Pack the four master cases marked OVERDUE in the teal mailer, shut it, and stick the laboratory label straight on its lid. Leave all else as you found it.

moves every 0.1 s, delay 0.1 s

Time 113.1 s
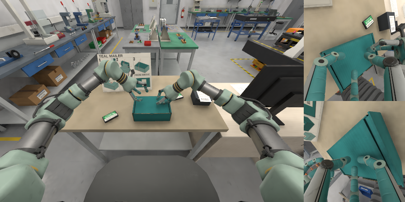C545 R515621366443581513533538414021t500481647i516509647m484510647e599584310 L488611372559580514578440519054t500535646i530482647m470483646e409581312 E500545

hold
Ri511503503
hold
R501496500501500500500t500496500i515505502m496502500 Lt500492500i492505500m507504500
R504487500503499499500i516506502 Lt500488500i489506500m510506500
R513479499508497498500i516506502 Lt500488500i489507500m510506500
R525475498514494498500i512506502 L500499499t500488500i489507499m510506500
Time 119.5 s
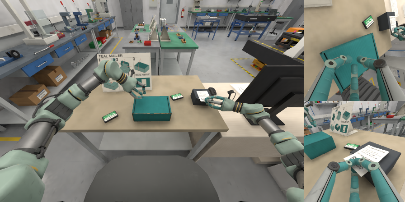C545 R596626374425525561563558553000t500495645i506502646m494505647e630599268 L488611372558580514578440519014t500515647i513493647m487492647e409581311 E500545

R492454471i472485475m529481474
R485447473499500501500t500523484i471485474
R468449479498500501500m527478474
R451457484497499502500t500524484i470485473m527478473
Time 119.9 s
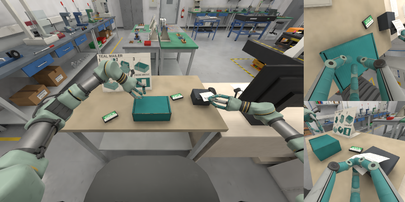C545 R595615366425526562563558552000t500495645i507501646m497506646e637593259 L488611372558580514578440519014t500515647i513493647m487492647e408581312 E500545

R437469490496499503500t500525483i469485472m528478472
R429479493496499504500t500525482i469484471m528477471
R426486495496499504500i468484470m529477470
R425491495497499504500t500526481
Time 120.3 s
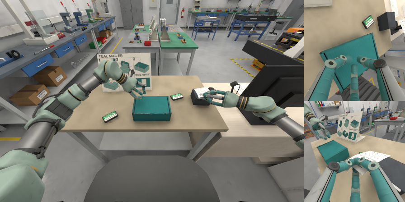C545 R579604362425526560561561550000t500495645i507501646m497506646e640587258 L488611372558580514578440519014t500515647i513493647m487492647e409581312 E500545

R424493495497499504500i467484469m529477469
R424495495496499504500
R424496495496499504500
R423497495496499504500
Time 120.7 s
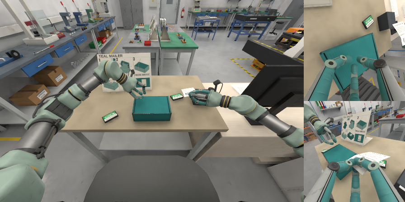C545 R557602361423526559559565548000t500495645i507501646m497506646e637588265 L488611372558580514578440519014t500515647i513493647m487492647e409581312 E500545

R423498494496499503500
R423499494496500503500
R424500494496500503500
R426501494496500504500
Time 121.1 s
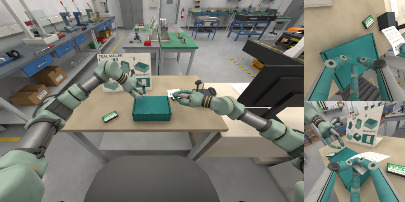C545 R534602360421526556556569546000t500495645i507501646m497506646e630591276 L488611372558580514578440519014t500515647i513493647m487492647e409581312 E500545

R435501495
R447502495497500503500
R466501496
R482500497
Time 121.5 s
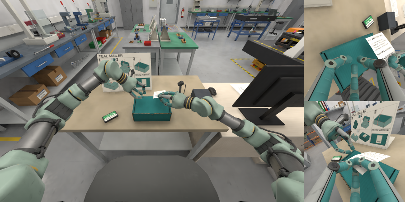C545 R513603358420525555553573544000t500495645i507501646m497506646e616603285 L488611372558580514578440519014t500515647i513493647m487492647e409581311 E500545

R493499498
hold
hold
hold
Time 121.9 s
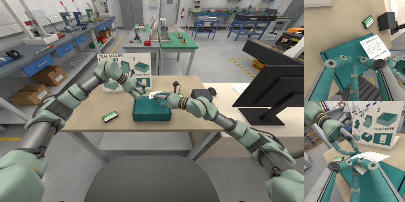C545 R509603358420525555552574543000t500495645i507501646m497506646e612606287 L488611372558580514578440519014t500515647i513493647m487492647e409581312 E500545

hold
hold
R500499499
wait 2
R506507496497498499500
R512514493494496499500 L501499499
R513521492491496499500 L509501500
R509522492490497500500 L519504502500501500500
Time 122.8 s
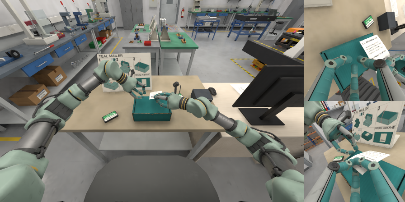C545 R510605357420527553552574542000t500495645i507501646m497506646e614605286 L488611372559580514578440519014t500515647i513493647m487492647e409581311 E500545

R504522493490499500500 L527507503
R501519494491500500500 L530509504
R500517494493500499500 L530511504500501500500
R499514495494500499500 L530513502
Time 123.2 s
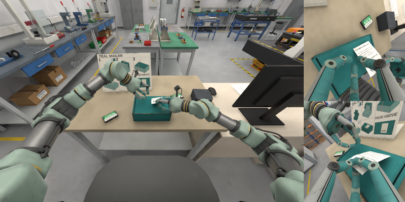C545 R512612356419532548551578535000t500495645i507501646m497506646e616603285 L494613373559580514578440518014t500515647i513493647m487492647e414582314 E500545

R499510495 L529514502
R499507496496500500500 L527514501
Re500497502 L520510500
hold
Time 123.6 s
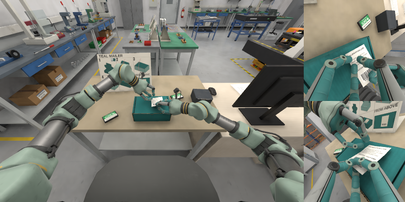C545 R512616354419535547552580531000t500495645i507501646m497506646e616604284 L503617374559580513578440518014t500515647i513493647m487492647e421584316 E500545

hold
R499499499
hold
hold
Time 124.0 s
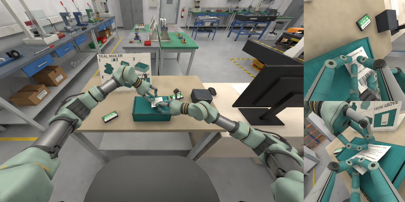C545 R512617354419536546552580530000t500495645i507501646m497506646e616603285 L506619374559580513578440518014t500515647i513493647m487492647e423585316 E500545

R497499499500501502500 L500499499
R496499499500502505500
R494500499500503507500
R493500499500504508500
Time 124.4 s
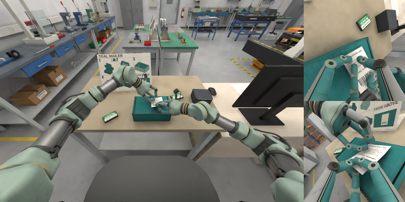C545 R512617354418534547551581529000t500495645i507501646m497506646e616604284 L506619374559580513578440518014t500515647i513493647m487492647e424585316 E500545

R492499499500504509500
R492500499500504509500
hold
hold
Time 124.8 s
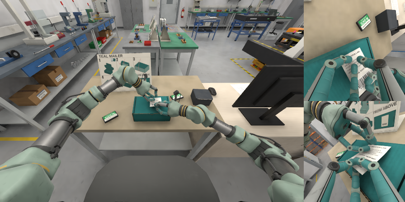C545 R510617355418527550544585527000t500495645i507501646m497506646e613610282 L506619374559580513578440518014t500515647i513493647m487492647e424585316 E500545

hold
hold
R499498499
hold
R498498499
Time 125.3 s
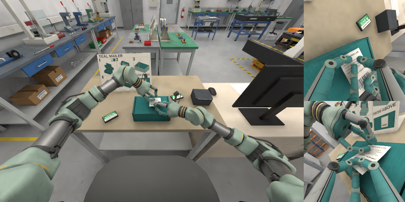C545 R509618355417524551542587527000t500495645i507501646m497506646e612612281 L506619374559580513578440518014t500515647i513493647m487492647e424585316 E500545

R497497499
hold
hold
hold
hold
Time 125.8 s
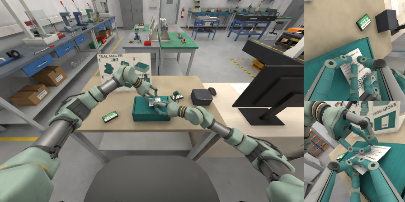C545 R509617355417525551542587527000t500495645i507501646m497506646e612612281 L506619374559580513578440518014t500515647i513493647m487492647e424585316 E500545

L501503499
L503507499
L503510499
L502511499
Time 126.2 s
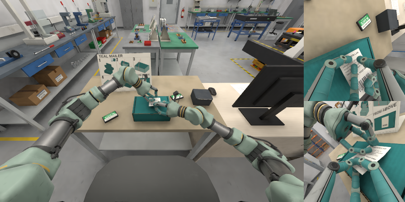C545 R509617355417524551542587527000t500495645i507501646m497506646e612612281 L507620374559580513578440518014t500515647i513493647m487492647e424586316 E500545

L500510499
L498509498
hold
hold
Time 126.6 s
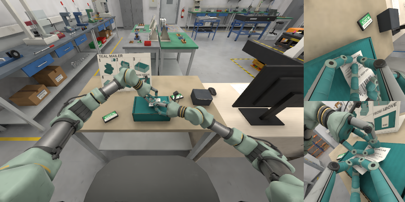C545 R509617355417525551542587527000t500495645i507501646m497506646e612612281 L507623375559580513578440518011t500515647i512495646m488495646e425587316 E500545

Li501497501m498496501
Li502496502m497495502
Li502495502m497494502
Li502494502m496493502
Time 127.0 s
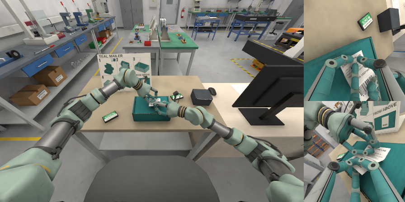C545 R509617355417525551542587527000t500495645i506501646m497506646e612612281 L507623375559580514578440518010t500515647i512496645m489496645e424587316 E500545

Rt500521486i474487478m524482478 Li503493502m496492502
Rt500507496i490495494m509493494 Li503493503
Rt500499500i501500500m499500500 Li503492503m495491503
Rt500498500i502501500m498501500 Lm495491503
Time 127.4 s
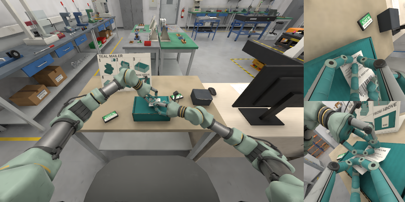C545 R509617355417524551542587527000t500494646i507502646m497507646e612612281 L507623375559580514578440518011t500515647i512495645m489495645e424587316 E500545

Rt500497500i502502500m498501500
Rt500497499i503502499m497502499 Li504492503m494491503
Rt500495500i503503500m493502500 Li504491503
Ri503503500m492501500 Li504491504m494491504
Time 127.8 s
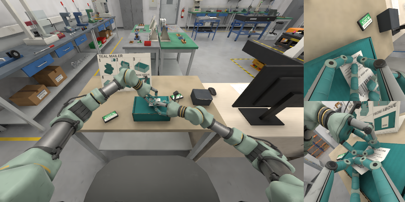C545 R509617355417524551542587527004t500490646i510503646m494508646e612612281 L507623375559579514578439517012t500515647i512494645m488494645e424587316 E500545

Rt500497501m492500501 Lm494491504
Rt500498501i501502500m493498501 Li505491504
Rm494497501 Li505490504m493491504
Rm494496501
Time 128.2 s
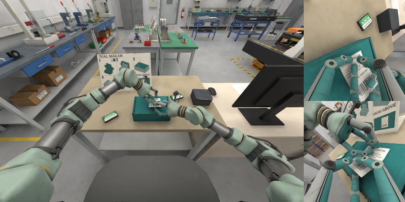C545 R509617355418525551542587527013t500486646i512506646m488510646e612612281 L507623375559579514578439517012t500515647i512494646m488493646e424587316 E500545

Li506490504
Rm497495501 L499506498
Lm493492504
Rm498495500 Li507490503
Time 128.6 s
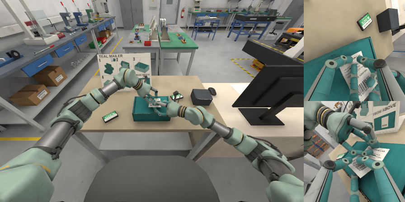C545 R509617355418525551542587527014t500486647i513507646m485509647e612612281 L507623375559579514578439517013t500515647i512493646m488492646e424587316 E500545

Rm498496500 Li507489503
Rm503501500 Lm492492504
Rm504502500
R500500500 Lm492492505
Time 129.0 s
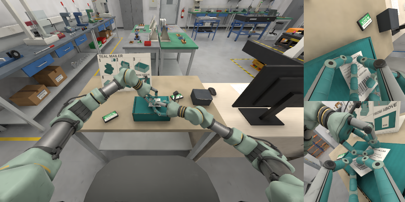C545 R509617355417524551542587527014t500486647i513507646m485506647e612612282 L507623375559579514577439517013t500515647i512493646m488492646e424587316 E500545

R501500500m502501499 Li507490504m491492505
hold
Li507490504
hold
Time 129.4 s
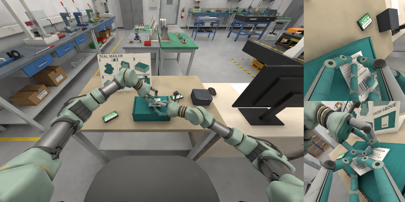C545 R509617355417524551542587527012t500486647i513507646m488507646e612612282 L507622375559579514577439517013t500515647i513492646m488492646e425587316 E500545

hold
R499499497 Lm490493504
R499499494
R499498491
R500497489 Li508490505
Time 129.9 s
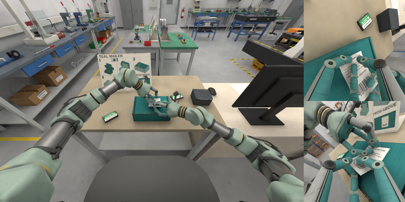C545 R509617355417524551542587527012t500486647i513507646m488507646e612612281 L507622375559579514578439517013t500515647i513493646m488492646e425587316 E500545

R500497487 Lm490492505
R500497485
R499497483
R501495482 L498507497m490492504
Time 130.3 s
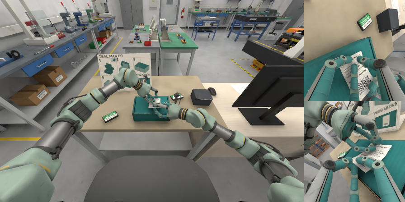C545 R509617351417525551542587527012t500486647i513507646m488507646e613613279 L507622375559579514577439517013t500515647i512493647m487492647e424587316 E500545

R508491485 L493506491
R519486489 L489505485e489510493
R533478493 L492505482i508489504e489510493
R544471494 L499504482i506488503
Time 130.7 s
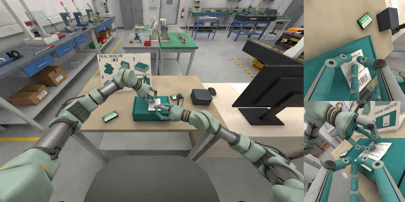C545 R512614347418525551542587527012t500486647i513507646m488507646e615613276 L505622373559579514577439517017t500515647i516494648m484493648e423588315 E500545

R552467494 L511505486i504487502m494492503
R557466496 L521505489i501488502
R560469498 L528506490i498489501m495494502
R562473502 L530507488i496491500
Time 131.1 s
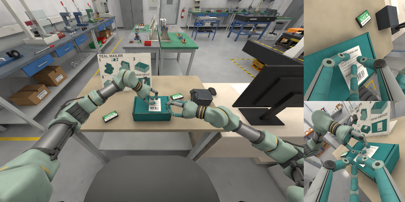C545 R528605345418525551542586527012t500486647i513507646m488507646e629600271 L508621370559579515578439517021t500515647i520490649m485490648e422589315 E500545

R564478506 L523508483i496492500m495496502
R563480508 L515508476i496493500m496497502
R556484508 L506507470i497494501
R544486506 L500507468i497495501m495497502
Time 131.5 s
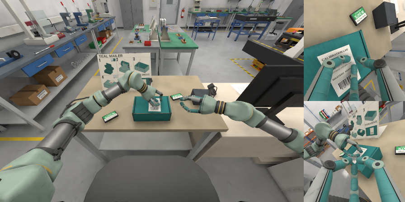C545 R547599347418525551543587526012t500486647i513507646m488507646e639586263 L514622366559580514578440517017t500515647i515489647m486491647e425590315 E500545

R528490503 L489506474m496497502
L480505482i499494502
L472505490i500494502m497497502
L469503495i501494502m498496502
